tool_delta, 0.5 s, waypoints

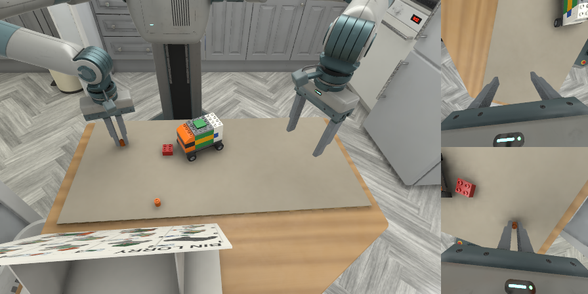R -289 564 525, 0 100 0, -93 0 -37, 14. L 241 436 435, 0 100 0, -50 0 86, 90. Base. Camera 594, 4 74 67, 100 -5 0

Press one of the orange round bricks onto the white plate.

R503490465500500500486 L500500500 B500500500
